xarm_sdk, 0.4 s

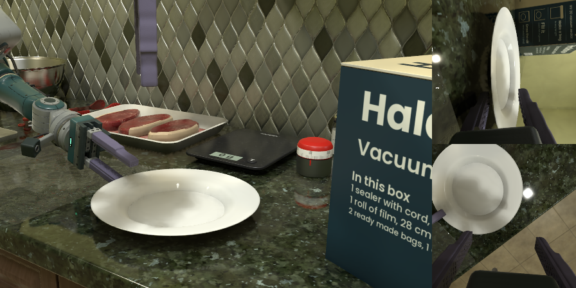R 367 -164 1130, 0 0 -100, 0 -100 0, 80. L 344 -4 945, 58 -78 -24, 14 -19 97, 36. Camera 330 -746 1214, 20 94 -29, 98 -20 1
right.set_servo_cartesian([367.4, -163.7, 1130.0, 180.0, 0.0, 0.0])
right.set_gripper_position(850)
left.set_servo_cartesian([344.3, -4.2, 944.8, 103.8, 0.0, 36.8])
left.set_gripper_position(382)

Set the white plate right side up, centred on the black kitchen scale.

left.set_servo_cartesian([350.1, -12.1, 944.3, 104.0, 0.0, 36.8])
